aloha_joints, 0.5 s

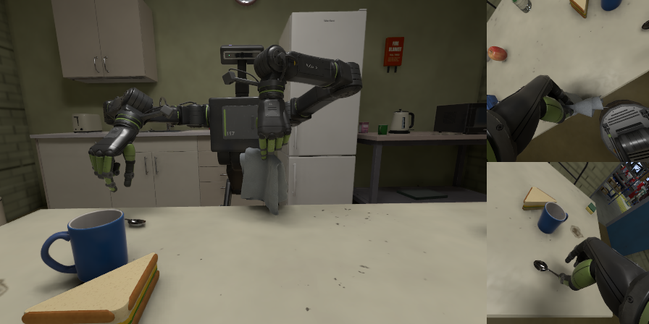R joints 93 49 -89 96 -120 73 -119, 583 -244 849, 0 1 -100, 99 -15 0, 14, tips 15 26 124, 15 68 125, 6 43 74, -10 40 66, -22 39 59. L joints 109 27 -98 84 99 -88 61, 497 98 905, -48 -4 -88, -88 -7 48, 0, tips 10 -37 124, 17 -49 125, 7 -45 63, -10 -43 55, -22 -42 51. Torso joints 263. Camera 1056 93 989, -98 -9 -18, -9 100 -2
[1.894, 0.474, -1.712, 1.474, 1.723, -1.536, 1.063, 0.00, 0.010, -0.037, 0.124, 0.017, -0.049, 0.125, 0.007, -0.045, 0.063, -0.010, -0.043, 0.055, -0.022, -0.042, 0.051, 1.616, 0.855, -1.556, 1.684, -2.088, 1.266, -2.080, 0.15, 0.015, 0.026, 0.124, 0.015, 0.068, 0.125, 0.006, 0.043, 0.074, -0.010, 0.040, 0.066, -0.022, 0.039, 0.059, 0.263]

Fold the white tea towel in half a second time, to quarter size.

[1.840, 0.425, -1.715, 1.325, 1.695, -1.518, 0.965, 0.01, 0.017, -0.054, 0.119, 0.019, -0.034, 0.119, 0.007, -0.045, 0.063, -0.010, -0.043, 0.056, -0.021, -0.041, 0.051, 1.616, 0.855, -1.556, 1.684, -2.089, 1.265, -2.080, 0.15, 0.015, 0.026, 0.124, 0.016, 0.068, 0.125, 0.006, 0.043, 0.074, -0.010, 0.040, 0.066, -0.021, 0.039, 0.059, 0.263]
